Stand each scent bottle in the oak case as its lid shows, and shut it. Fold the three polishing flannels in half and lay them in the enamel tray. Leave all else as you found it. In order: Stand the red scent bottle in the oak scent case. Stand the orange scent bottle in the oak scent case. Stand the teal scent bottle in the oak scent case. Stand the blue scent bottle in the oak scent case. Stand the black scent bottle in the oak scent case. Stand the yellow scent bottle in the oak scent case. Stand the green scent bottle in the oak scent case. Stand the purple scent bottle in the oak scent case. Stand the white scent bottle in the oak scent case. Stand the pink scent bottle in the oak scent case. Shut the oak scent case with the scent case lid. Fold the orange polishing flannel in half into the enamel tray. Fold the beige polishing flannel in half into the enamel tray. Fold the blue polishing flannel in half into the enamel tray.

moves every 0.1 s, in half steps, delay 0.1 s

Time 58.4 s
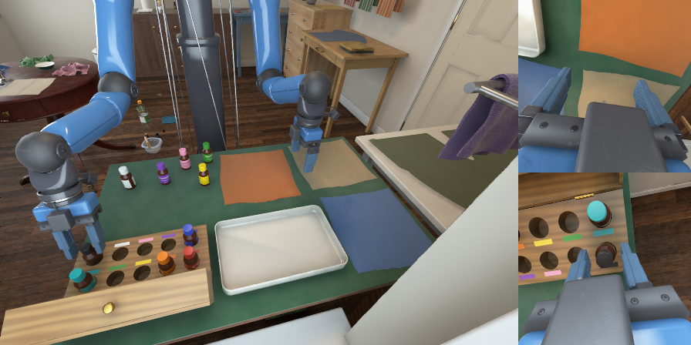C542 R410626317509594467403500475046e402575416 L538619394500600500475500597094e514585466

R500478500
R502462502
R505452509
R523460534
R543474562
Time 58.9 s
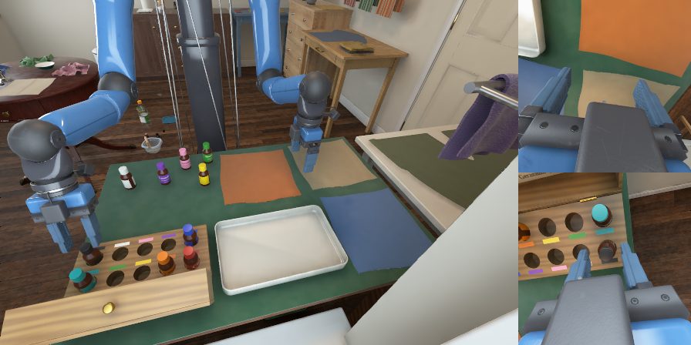C542 R411618317509594467403500475046e402575416 L538619394500600500475500597094e514585466

R552488575
R555496579
R555502579
R553502577
R553502579
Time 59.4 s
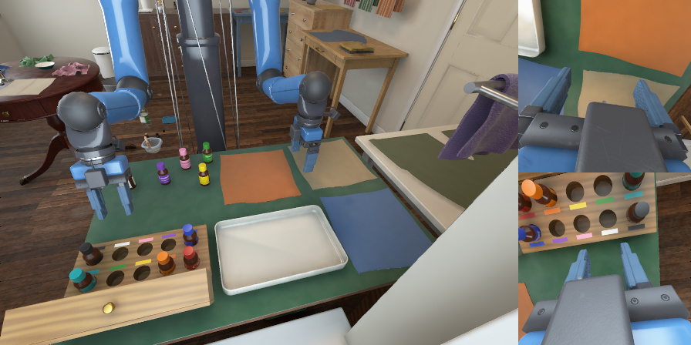C542 R424615337508594467403500475046e406583432 L538618394500600500475500597094e514585466

R553502579500502500500
R555500579
R555500577
R553500577
R553500577
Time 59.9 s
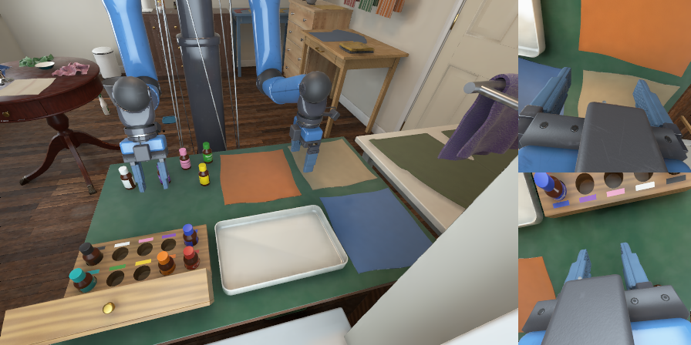C542 R439615359508594466403499476046e407588448 L538618394500600500475500597094e514585466

R553500577
R553502579
R553502579
R552502575
R543512560
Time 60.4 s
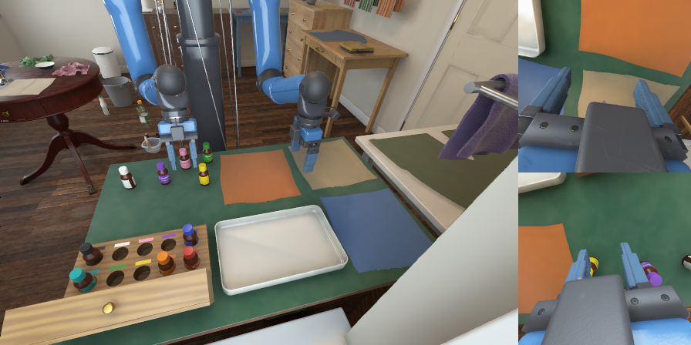C542 R452615378508594466403499476046e405590460 L538619394500600500475500597094e514585466

R530524543
R516526522
R505522509
R502512502
hold
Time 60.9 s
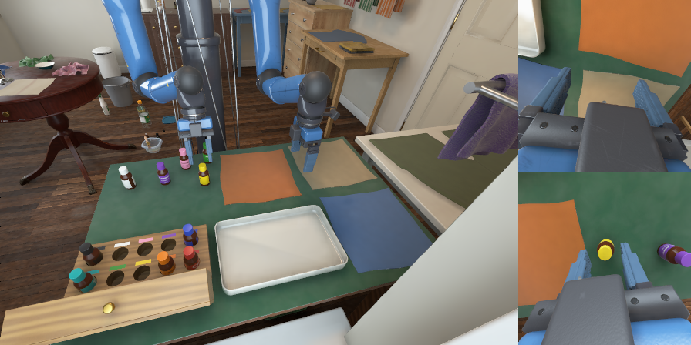C542 R461620390508594466403499476046e402590464 L538618394500600500475500597094e514585466

hold
hold
R500514498
R500530498
R500530498502500500500
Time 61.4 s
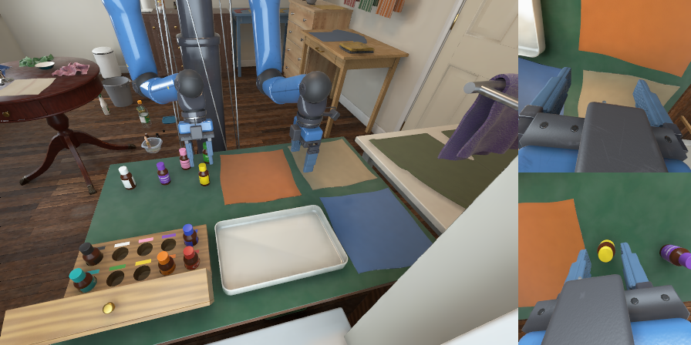C542 R461623390508594467403500475046e402590464 L538619394500600500475500597094e514585466

R500522498
R502516498
R500510500
R500504500
hold
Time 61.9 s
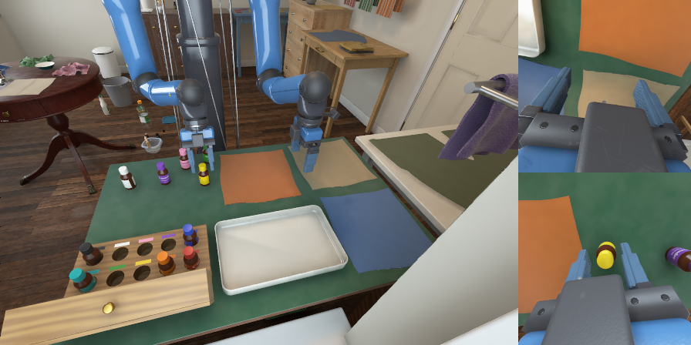C542 R461628390508594467403500475046e401590464 L538619394500600500475500597094e514585466

hold
R500498500500500500460
R500498500500500500460
R500500500500500500460
hold
R500500500500500500462
hold
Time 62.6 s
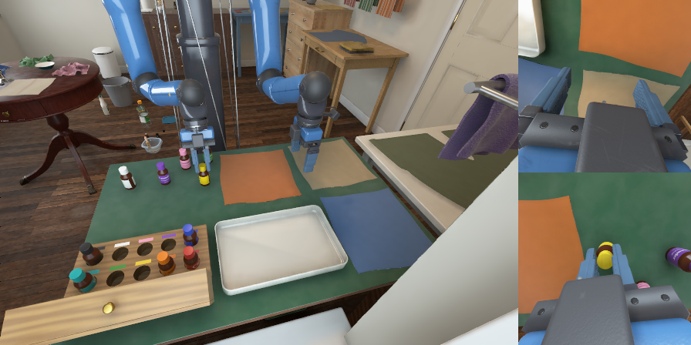C542 R461628390508594467403500475022e402590464 L538619394500600500475500597094e514585466

hold
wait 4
R500490500
R500480500
R500466502
R498454500
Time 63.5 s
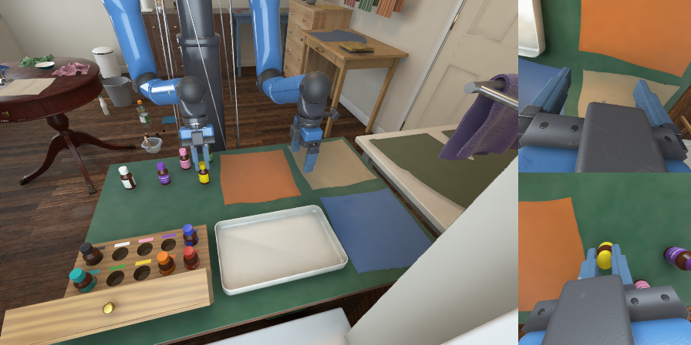C542 R461625390508594468403500475021e402590464 L538619394500600500475500597094e514585466

R493442485
R487438471
R480456450
R472480431
R469494423
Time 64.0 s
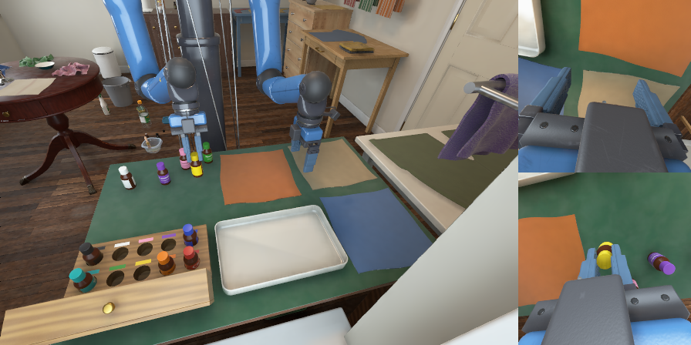C542 R459612383508594468403500475021e406589458 L538618394500600500475500597094e514585466

R469498425498500500500
R469498425
R469498425
R469500425
R469500425
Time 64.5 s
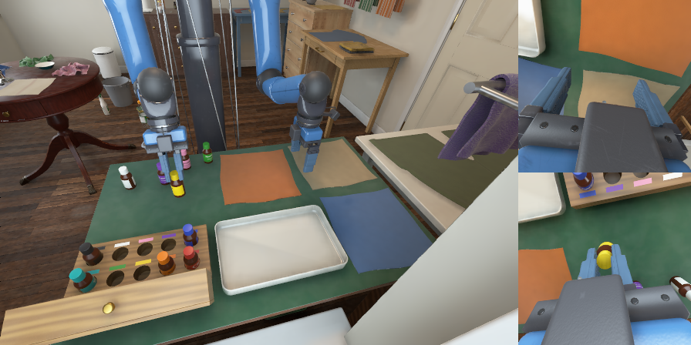C542 R449612360509594467403500475021e410587446 L538618394500600500475500597094e514585466

R471498425
R473498423
R477498422
R483498420
R489498419
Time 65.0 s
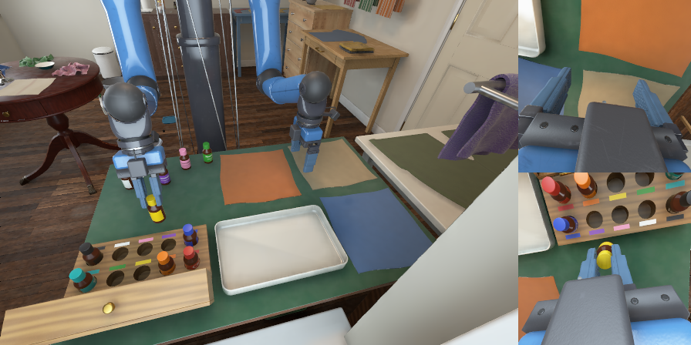C542 R442612338508594467403500475021e412582431 L538618394500600500475500597094e514585466

R493498419
R497498419498500500500
R499498422
R500502432
R501508446
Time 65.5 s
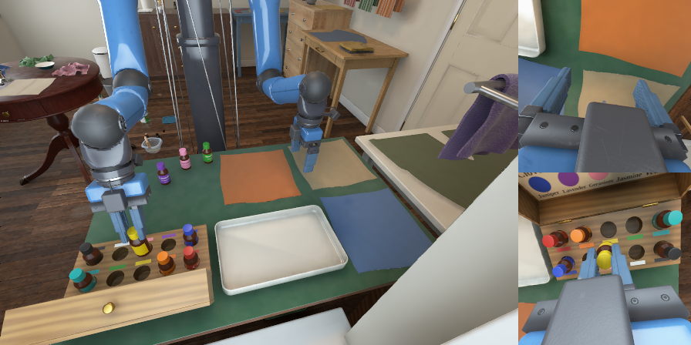C542 R440612316508594467403500475021e415572413 L538619394500600500475500597094e514585466

R501518464
R502524482
R503522494
R502514498
R500506500
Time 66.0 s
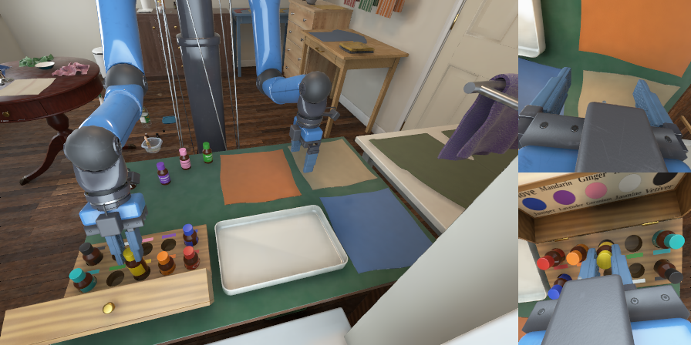C542 R441617309508594467403500475021e416566406 L538619394500600500475500597094e514585466

hold
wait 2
R502500500
R502504500
R500506500
R500508500
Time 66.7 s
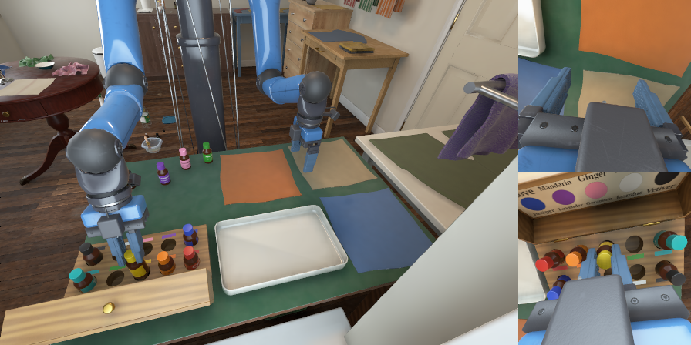C542 R441618309509594467403500475021e416566406 L538619394500600500475500597094e514585466

R500508500
R500508500
R500508502
R500508502
R500510500
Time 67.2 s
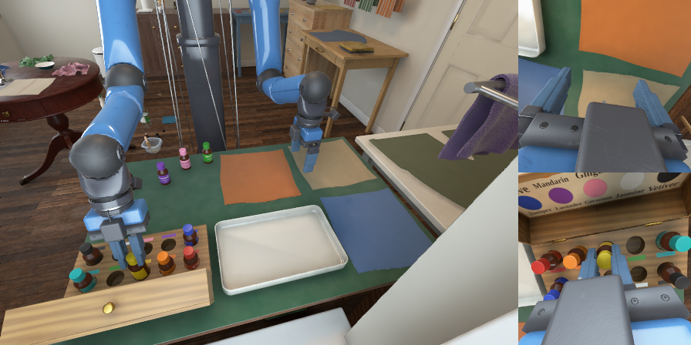C542 R441621309509594467403500475021e416566406 L538619394500600500475500597094e514585466

R500510500
R500508500
R500508502
R500508500
R500510500
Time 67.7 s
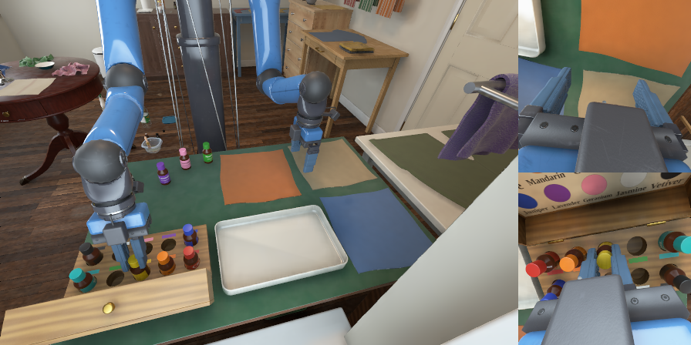C542 R441624309508594467403500475021e416566406 L538619394500600500475500597094e514585466

R500508500
R500508502
R500506502
hold
hold
